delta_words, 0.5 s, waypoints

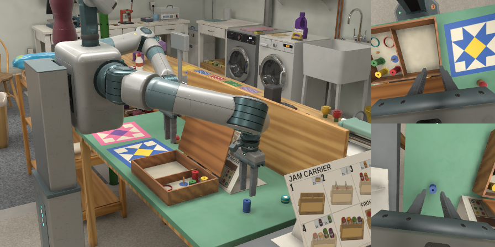R 230 823 1554, 0 100 0, -51 0 86, 47. L -72 771 1949, 0 100 0, -50 0 87, 43. Base. Camera 913, 0 34 94, 100 0 0

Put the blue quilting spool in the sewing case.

R left 1 down 56 near 1 tipaway 0 L up 1 tipaway 0 B500500500
